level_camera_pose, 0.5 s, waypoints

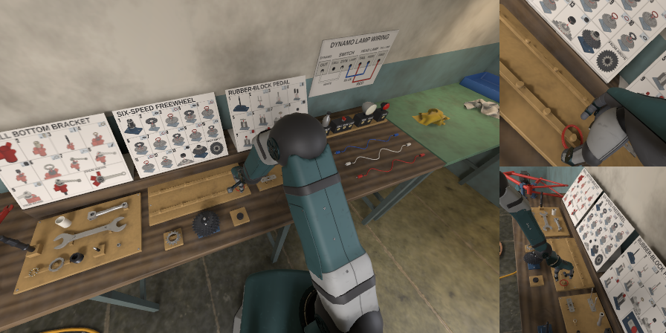R -53 748 522, -1 100 1, -40 -1 91, 38, tips 15 10 125, 15 83 125, 6 43 75. Base. Camera 796, 0 77 64, 100 0 0
R487687380499600501460499591038t500500500i500500500m500500500 B500500500

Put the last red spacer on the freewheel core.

R488688382499600501460498591039t500499500i500501500
